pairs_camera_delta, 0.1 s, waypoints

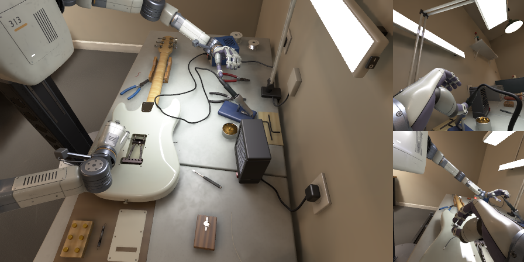R -294 3 766, -31 -5 95, 37 -93 8, 8, tips 15 34 124, 24 57 126, 7 57 125, -10 43 55, -22 42 51. L 114 -241 883, 2 94 -33, -44 31 84, 46, tips 15 -16 125, 21 -77 125, 4 -78 125, -12 -78 121, -28 -79 109. Base. Camera 716, 0 -61 -79

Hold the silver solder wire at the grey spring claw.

R: position x=+0 y=+0 z=+1 rotation rx=+0.0 ry=+0.1 rz=+0.4 grip=-8 thumb thumb_x=+2 thumb_y=+11 thumb_z=-3 index index_x=-1 index_y=-5 index_z=-2 middle middle_x=+0 middle_y=-6 middle_z=-2 ring ring_x=+0 ring_y=+0 ring_z=+0 little little_x=+1 little_y=+0 little_z=+0 | L: position x=+1 y=+0 z=+3 rotation rx=-0.2 ry=+0.2 rz=-0.1 grip=+1 thumb thumb_x=+0 thumb_y=+0 thumb_z=+0 index index_x=+1 index_y=+0 index_z=+0 middle middle_x=+1 middle_y=+0 middle_z=+0 little little_x=+0 little_y=+0 little_z=+0 | base forward=+0 left=+0 turn_left=+0.0
